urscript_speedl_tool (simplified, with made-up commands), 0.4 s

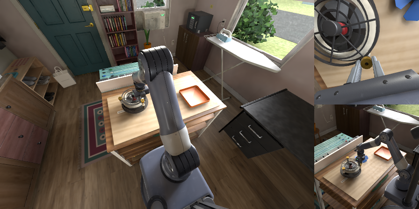R -115 633 536, 0 100 0, 89 0 46, 28. Base. Head -22 52. Camera 796, 0 79 62, 100 0 0

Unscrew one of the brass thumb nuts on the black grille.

speedl(in_tool([0.001, 0.000, -0.001, 0.01, -0.01, -2.06]), a=5)
rq_move(208)
set_base([0.000, 0.000, 0.000])
set_head([0.00, 0.00])
